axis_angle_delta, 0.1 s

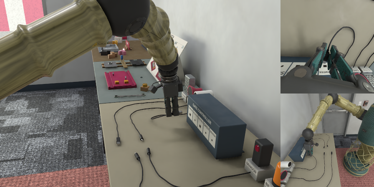R 894 69 83, 18 7 -98, 42 90 14, 14. Base. Camera 331 -754 557, 42 83 -37, 89 -45 -1

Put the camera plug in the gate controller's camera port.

position: 1.3 -0.2 -0.7; rotation: -0.33 0.64 0.69 9.4; gripper: 0.0
